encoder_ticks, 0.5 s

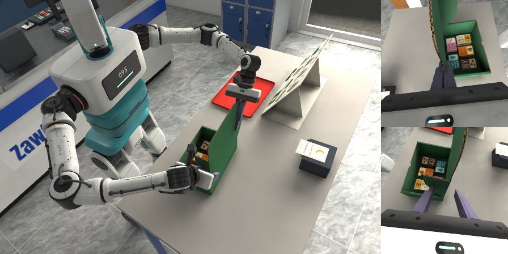R joints 84 44 -88 81 117 -67 -61, 535 -122 959, -1 60 -80, 100 2 0, 59. L joints 76 41 -74 79 109 -73 -58, 544 116 962, 0 -60 -80, -100 0 0, 3. Torso joints 382. Base. Camera 814 -559 1818, -39 53 -75, 88 47 -12
3004,2546,1049,2969,3383,1286,1354,59,2910,2515,1206,2945,3285,1216,1394,3,382,0,0,2048

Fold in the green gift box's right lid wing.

3002,2486,1053,2948,3371,1302,1394,10,2909,2518,1206,2954,3281,1226,1405,0,382,0,0,2048
